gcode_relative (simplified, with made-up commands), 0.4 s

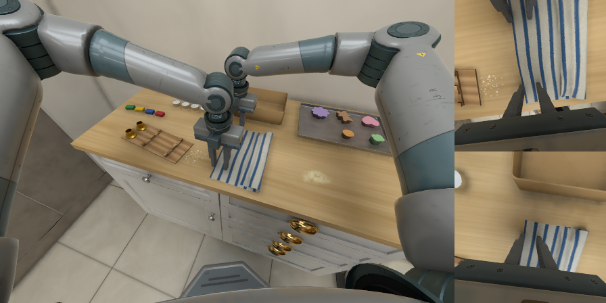R 625 -91 159, 0 0 -100, -42 -91 0, 32. L 470 -18 159, 0 1 -100, -42 -91 -1, 32. Base. Head -6 49. Camera 134 -8 608, 65 -7 -75, -10 -99 0

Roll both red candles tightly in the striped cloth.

T1 G91 G1 X-1.2 Y-2.0 Z-7.7
T2 G91 G1 X-2.9 Y-7.4 Z-6.8
